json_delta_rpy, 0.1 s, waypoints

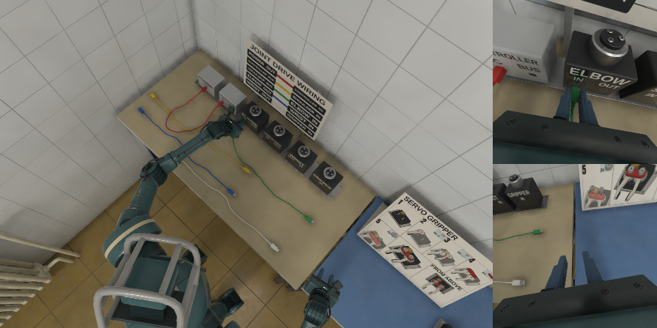R 483 -300 931, 68 18 -71, 25 -97 0, 30. L 687 408 850, 72 6 -70, 8 -100 0, 15. Base. Camera 184 -126 2262, 26 24 -93, 74 -67 3

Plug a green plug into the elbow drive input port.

{"right": {"position": {"x": 0.1, "y": -0.3, "z": 0.2}, "rotation": {"roll": 0.2, "pitch": 0.0, "yaw": -0.2}}, "left": {"position": {"x": 7.8, "y": 0.0, "z": 0.0}, "rotation": {"roll": 0.3, "pitch": -0.6, "yaw": 0.8}, "grip": 0.00}, "base": {"forward": 0.2, "left": -0.6, "turn_left": 0.0}}
